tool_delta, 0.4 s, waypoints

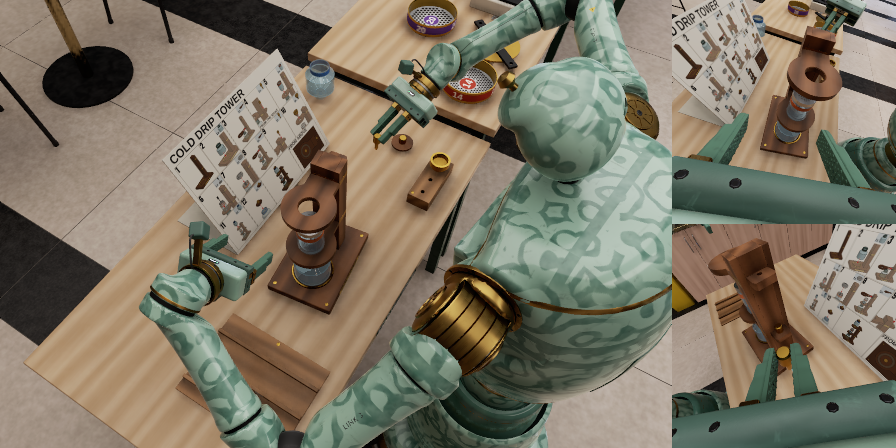R 98 888 819, -68 50 -53, -61 0 79, 17. L -161 827 488, 34 57 75, 91 0 -41, 80. Base. Camera 1144, 0 84 55, 100 0 0

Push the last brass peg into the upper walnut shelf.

R599503536537501479490 L500500500 B500500500
